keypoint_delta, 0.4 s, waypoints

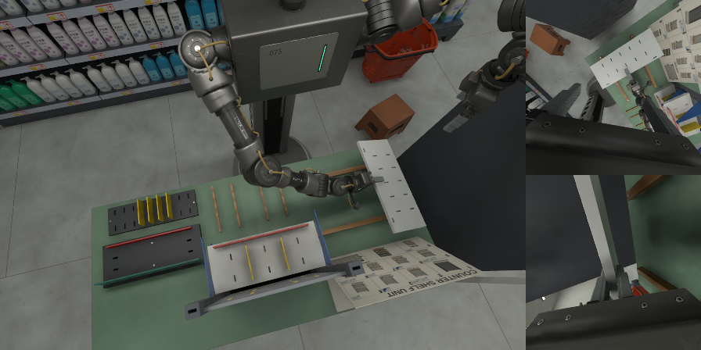R 454 991 357, 93 30 22, -29 95 -7, 13. L 518 605 417, 0 100 0, -52 0 -85, 110. Base. Camera 1109, -1 93 36, 100 1 0

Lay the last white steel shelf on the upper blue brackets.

R499498501498508499506484501 L499496501501501500501501500 B500500500
